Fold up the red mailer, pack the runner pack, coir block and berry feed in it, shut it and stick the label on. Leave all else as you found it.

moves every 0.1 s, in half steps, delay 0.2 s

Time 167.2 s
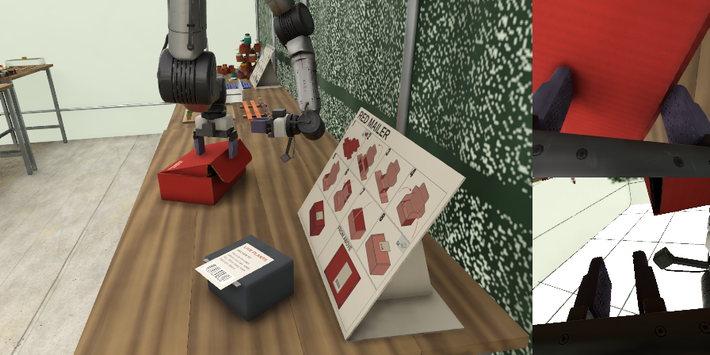C523 R485584549406504535465497406025e520513575 L459597518499600500595501469090e460529439

L502516499
L502514499
L502512499
L502512499
hold
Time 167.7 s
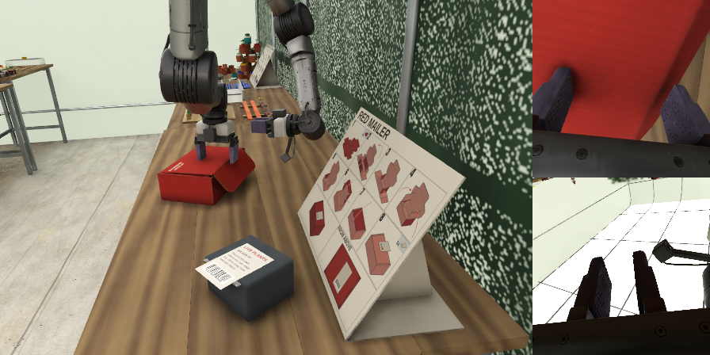C523 R486584548406504535465497406025e520513575 L460600518499600501595502469090e461529440

hold
L504498499499500496504
L504484499499502496500
L500472500
L496468501
L492470503499500498500
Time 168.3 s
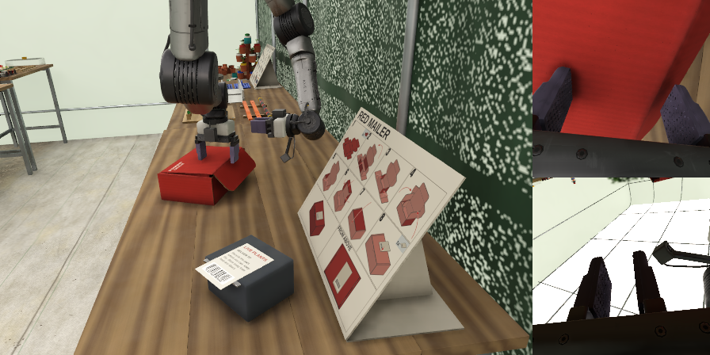C523 R485584549406504535465497406025e520513575 L460599518499600501595501468090e461530439

L490470503
L487472506e483498501
L484474505
L488484504
hold
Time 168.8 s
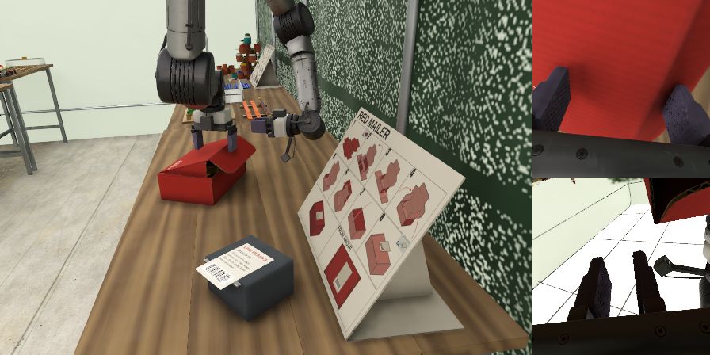C523 R486583549406504535465497406025e520513575 L459592518500600500595500468094e458529438

hold
L500500500
R500506500499500498500 L500494500500500500490
R500538500495502491500 L502464499
R499574498494502482500 L502432499
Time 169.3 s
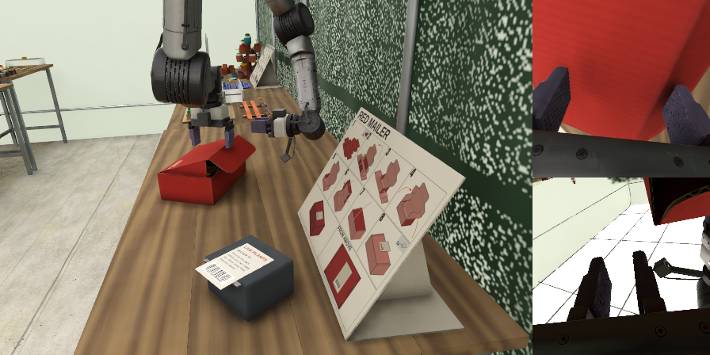C523 R486584549406504535465497406025e520513575 L457589519500600500595500468094e457529438

R496594495493502478500 L502414499
R498594494493500478500 L502412499
R494568482495500484500 L503412500
R488538466497500490500 L502418499
R484518454 L502448499
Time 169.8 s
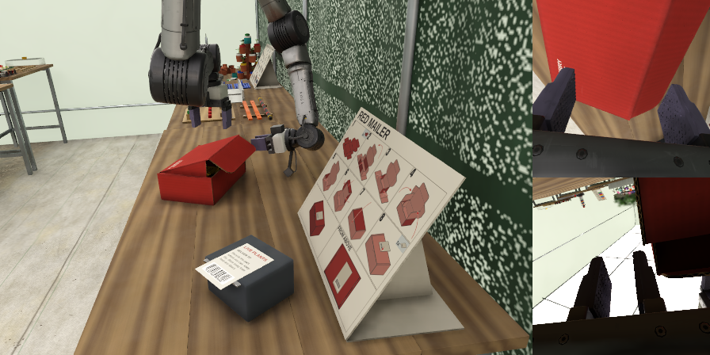C523 R485601548408518535464497407025e514518564 L457573519500600500595500468084e456529437

R484508454 L502480499
R488504469
hold
hold
hold
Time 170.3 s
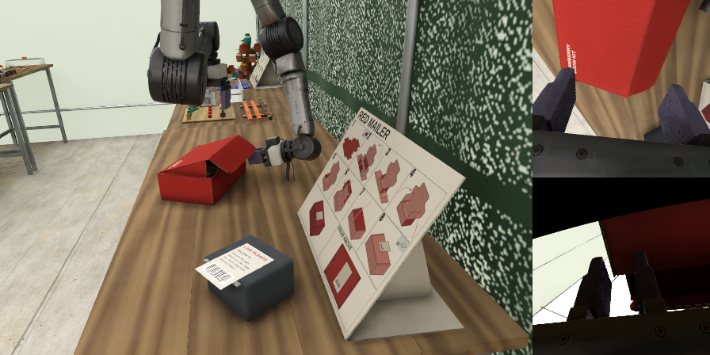C523 R482606538409523535464497407025e509522553 L458562518500600500595500468084e456529438

R497476500502500506500
R494454499504500512500
R494442502505500516500
R491444502505500516500
R488444501505500516500 L500500500
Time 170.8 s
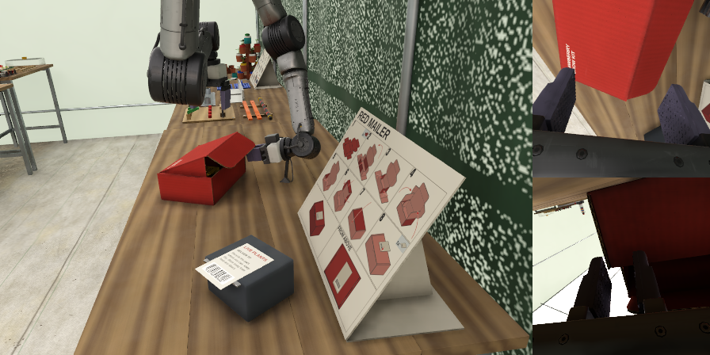C523 R481603538408520535464497407025e512520557 L458562518500600500595500468084e456529438

R487446503506500513500
R485450504504500512500
R482454506502500509500
R479458506
R479460509
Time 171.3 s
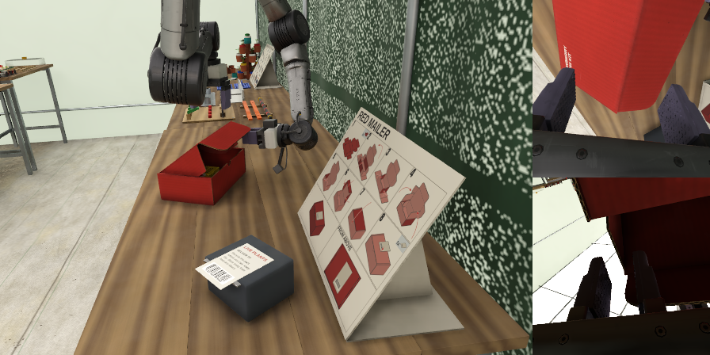C523 R478588539407506536464497407025e516517567 L458562518500600500595500468084e456529438

R479466509
R481470508
R487482503
hold
hold
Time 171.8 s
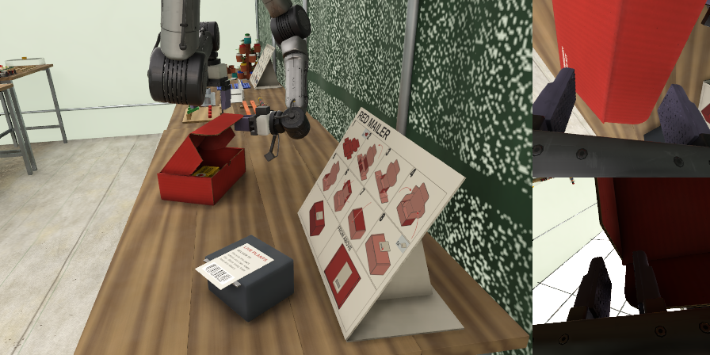C523 R473579541407504536464497407025e518514576 L458562518500600500595500468084e456529438

hold
R498524501501498502500
R498548504500496500500
R498558507
R500554510
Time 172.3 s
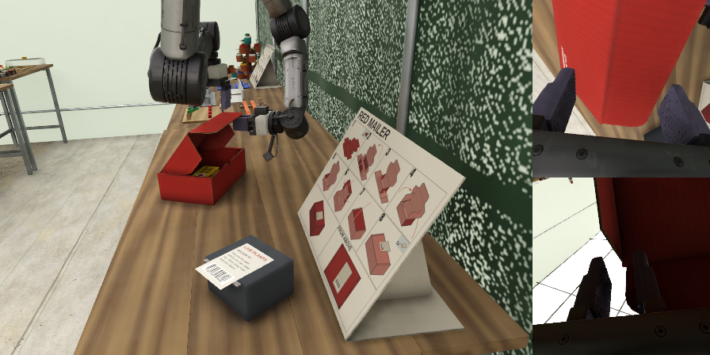C523 R472581541406504535465497406025e517514576 L458562519500600500595500468084e456529438

R502534509
hold
hold
R500500500
R497502500
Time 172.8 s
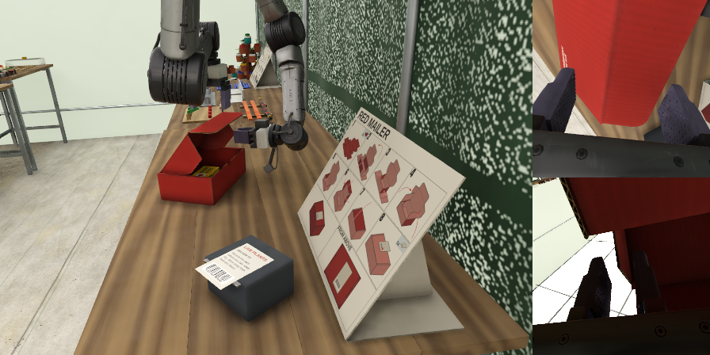C523 R472589543406504534466496406025e513518570 L458562518500600500595500468084e456529438

R484504505
R467506510
R457508513
R461508513
R478506507
hold
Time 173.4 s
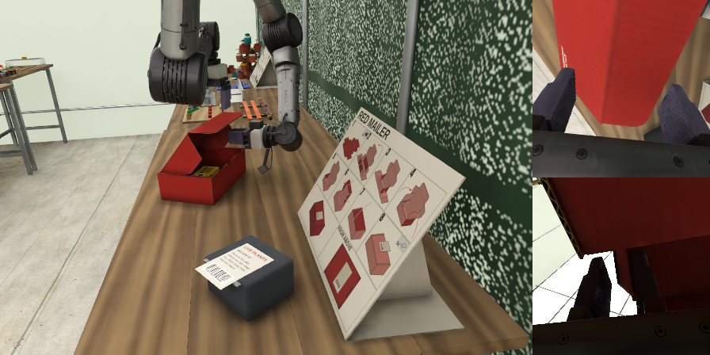C523 R467591544406504534466497406025e510519571 L458562518500600500595500468084e456529438

L500500500
hold
R500500500500500500475
hold
hold
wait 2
